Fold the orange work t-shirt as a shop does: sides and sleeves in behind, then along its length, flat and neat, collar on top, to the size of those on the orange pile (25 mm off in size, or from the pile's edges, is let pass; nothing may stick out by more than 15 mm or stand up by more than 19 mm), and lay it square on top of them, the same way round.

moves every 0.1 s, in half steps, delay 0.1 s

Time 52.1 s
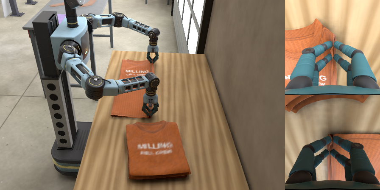C537 R506750539499600500400499505000t518492631i519508631m481501630r481484630e435687511 L517750692499600501600501495000t518509631i519493631m481493631r481509631e448683725

hold
hold
hold
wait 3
R500500500500500504500 L498500500500500504500
R500500500500500508500 L500500500500500508500
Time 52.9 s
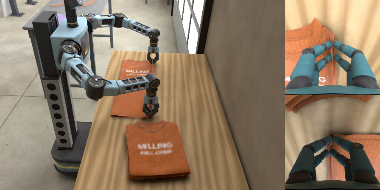C537 R507751539500600500400500505000t518492631i519507631m481501630r481484630e436687511 L517751692500600501600500495000t518509631i519493631m481493631r481509631e449684725

R502502500500500514500 L502502498500500514500
R502504502500500520500 L502502498502500518500
R504504502500500522500 L502504498502500522500
R504504504500500524500 L500504498502500524500
R504502504502500522500 L502504498502500524500
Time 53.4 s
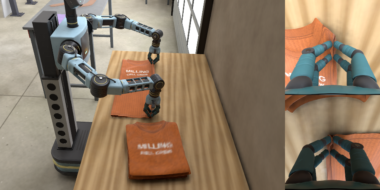C537 R508751539488599500401488505000t518492631i519508631m481501630r481484630e440688516 L517751692488599501599512495000t518509630i519493631m481493631r481509631e453684720

R502502504502500522500 L500504496502500522500
R502502502500500520500 L500504496502500520500
R500502504500500516500 L498502496502500516500
hold
hold
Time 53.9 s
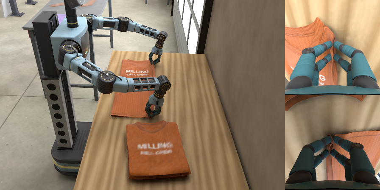C537 R508752540473596502404473505000t518492631i519508631m481501630r481484630e448688524 L518752691473596501596527495000t518509630i519493631m481493631r481509631e459685710

hold
hold
hold
Rt500530479i500459465m500464466r500539472 L498500498t500471481i500542465m500542464r500458465
R500500502t500518489i500471480m500476481r500529484 L500500498t500483489i500529479m500529478r500470479
R502500502t500493499i500502497m500507498r500502498 L500500498t500507499i500499496m500499496r500500496
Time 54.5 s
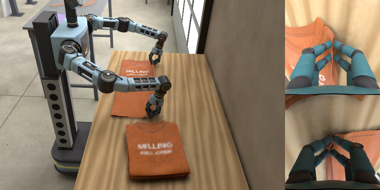C537 R508752540473596501404473505000t518492631i519508631m481501630r481484630e448688525 L518752691473596502596527495000t518509630i519493631m481493631r481509631e459685708

R504500502t500474500i500526500m500532501r500482501 L502500498t500525501i500474500m500474500r500524500
R504500502t500471501i500531501m500536501r500477502 L504500498t500529501i500468500m500470499r500529500
R504500502t500475501i500530501m500534501r500474502 L504498498i500468501m500468500r500531500
R504498500t500490500i500514500m500516500r500487501 L504498498t500511500i500485500m500485500r500515500
R504498500m500504500r500496500 L504498500t501506500i500496500m500496500
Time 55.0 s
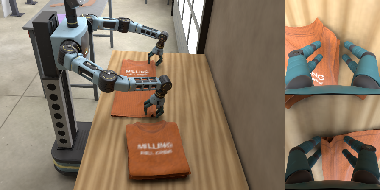C537 R509752541473596501404473505054t518465631i519535631m481536631r481465631e449688527 L519752690473596502596528495054t518535631i519464631m481463631r481536631e460685706

R506498500t500498500 L506498500r500499500
R506496500t500499500i500499500 L506496500m500502500
R506490500 L506492500r500499500
R504484500 L504484498t500502501m500501500
R502476500t500501500 L502476498t500499500
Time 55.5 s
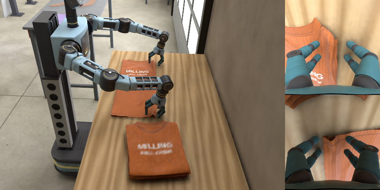C537 R511751541473596501404473505058t518462631i519537631m481537631r481463631e450688529 L521751690472596502596528495059t519539631i519463631m481463631r481537631e461685704

R500470500 L500468500
R498462500 L496462500t499497500
R494458502 L492460502
R490458502 L490460500
R488464500 L488464502
